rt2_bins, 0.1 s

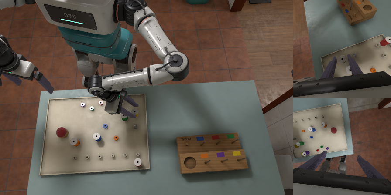R 435 -68 243, 0 0 -100, 0 -100 0, 128. L 380 313 64, -4 50 -87, 100 8 0, 46. Base. Camera 691 455 1030, -37 -10 -92, -25 97 0

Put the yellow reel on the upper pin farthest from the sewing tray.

0 128 128 128 128 128 128 0 128 128 123 128 127 129 164 128 128 128
